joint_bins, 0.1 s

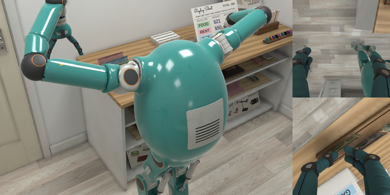R joints 60 104 -79 82 129 -52 -82, 406 -583 106, 23 20 -95, 45 84 29, 12, tips 0 -15 146, 12 14 147, -12 14 147. L joints -29 109 74 113 -59 111 -50, 283 388 393, 0 1 -100, 1 -100 -1, 126, tips 0 75 145, 12 -74 147, -12 -74 147. Torso joints 471. Base. Camera -891 679 1059, 69 -41 -60, -50 -87 2

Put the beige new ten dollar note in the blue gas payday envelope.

126 126 127 128 128 131 127 25 128 128 128 128 128 128 128 128 128 128 128 128 128 128 128 128 255 128 128 128 128 128 128 128 128 128 128 128 128 128
